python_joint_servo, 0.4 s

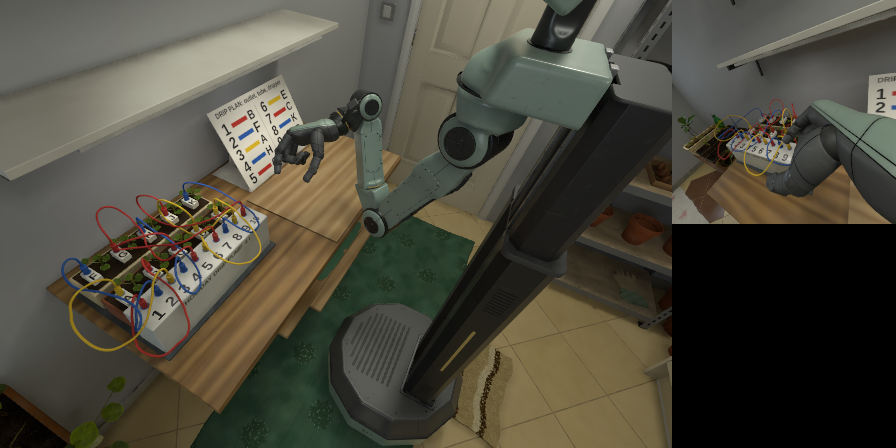R joints 20 18 145 68 -113 47, 452 110 1103, -13 79 -61, 98 17 2, 38, tips 19 17 149, 19 96 150, 8 52 90, -13 48 79. Torso joints 569. Base. Camera 84 674 1613, 27 -64 -72, -88 -46 9
arm.servo_j([0.350, 0.319, 2.525, 1.194, -1.972, 0.813])
arm.gripper.move(0.038)
arm.move_thumb(0.019, 0.017, 0.149)
arm.move_index(0.019, 0.096, 0.150)
arm.move_middle(0.008, 0.052, 0.090)
arm.move_ring(-0.013, 0.048, 0.079)
torso.move(0.569)
base.move(0.000, 0.000, 0.000)

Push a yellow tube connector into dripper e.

finish()
